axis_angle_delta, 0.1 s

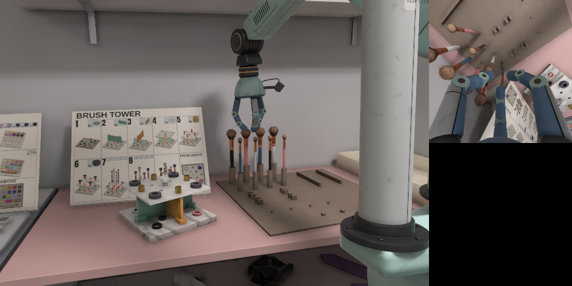R 577 149 216, -2 -6 -100, -47 88 -4, 26, tips 0 -21 146, 18 11 147, -18 11 146. Base. Camera -365 461 369, 96 -20 -20, -21 -98 -2

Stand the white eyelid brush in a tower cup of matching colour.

position: 1.3 -1.7 -0.6; rotation: -0.40 0.04 -0.92 1.1; gripper: 2.7; thumb: 0.0 0.0 0.0; index: 0.0 0.0 -0.1; middle: 0.0 0.0 0.0
base: 0.0 0.0 0.0
